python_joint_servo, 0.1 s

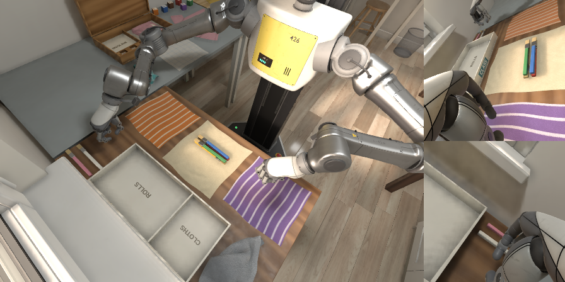R joints 46 53 -42 98 43 -71 46, 738 -313 83, -1 0 -100, 100 1 -1, 8, tips 17 33 122, 18 69 124, 7 47 80, -11 43 71. L joints 35 79 -40 138 73 -54 12, 497 240 113, 0 0 -100, -58 82 0, 9, tips 17 -32 123, 18 -69 124, 7 -47 80, -11 -44 71. Torso joints 668. Base. Camera 881 251 774, -46 -32 -83, -64 77 6
right.servo_j([0.805, 0.926, -0.738, 1.716, 0.759, -1.248, 0.811])
right.gripper.move(0.008)
right.move_thumb(0.017, 0.033, 0.122)
right.move_index(0.018, 0.069, 0.124)
right.move_middle(0.007, 0.047, 0.080)
right.move_ring(-0.011, 0.043, 0.071)
left.servo_j([0.604, 1.373, -0.693, 2.417, 1.278, -0.945, 0.212])
left.gripper.move(0.009)
left.move_thumb(0.017, -0.032, 0.123)
left.move_index(0.018, -0.069, 0.124)
left.move_middle(0.007, -0.047, 0.080)
left.move_ring(-0.011, -0.044, 0.071)
torso.move(0.668)
base.move(0.000, 0.000, 0.000)

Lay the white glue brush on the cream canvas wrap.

right.servo_j([0.857, 0.887, -0.750, 1.543, 0.787, -1.177, 0.713])
right.move_index(0.018, 0.068, 0.123)
left.servo_j([0.604, 1.373, -0.693, 2.416, 1.279, -0.945, 0.211])
left.move_thumb(0.017, -0.033, 0.123)
left.move_ring(-0.011, -0.044, 0.070)
